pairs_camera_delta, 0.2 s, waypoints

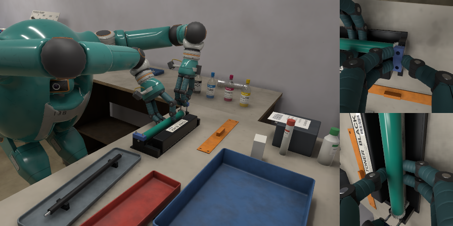R -4 23 831, 49 87 2, -69 37 62, 17, tips 0 -19 144, 12 14 145, -12 15 145. L 49 -42 887, -15 96 23, 51 -12 85, 7, tips 0 15 143, 12 -10 147, -12 -10 147. Camera 379, 5 -92 -39

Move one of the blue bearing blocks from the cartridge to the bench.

R: position x=-1 y=+9 z=+3 rotation rx=+0.2 ry=-0.4 rz=+0.8 grip=-15 thumb thumb_x=+0 thumb_y=+35 thumb_z=-20 index index_x=+0 index_y=-25 index_z=-12 middle middle_x=+0 middle_y=-25 middle_z=-12 | L: position x=+3 y=-10 z=-4 rotation rx=+0.3 ry=+0.0 rz=+0.1 grip=-7 thumb thumb_x=+0 thumb_y=-35 thumb_z=-23 index index_x=+0 index_y=+33 index_z=-21 middle middle_x=+0 middle_y=+32 middle_z=-20
